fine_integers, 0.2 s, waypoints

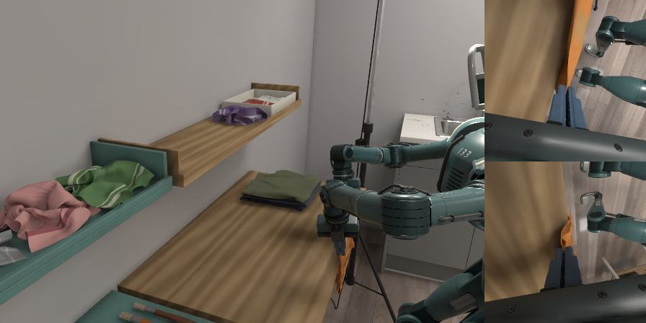R 429 -58 877, -19 24 -95, -98 -13 17, 2. L 396 182 876, -11 -28 -95, -98 -12 15, 3. Base. Camera 249 1229 1509, 38 -86 -33, -91 -41 1
42905,-5839,87743,-22675,20413,4791,219,39647,18175,87634,21544,-18630,1416,252,0,0,0

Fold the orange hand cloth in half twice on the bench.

44976,-5733,86861,-23027,20222,4873,0,41132,18136,86801,21746,-18297,1302,531,27,-3,0
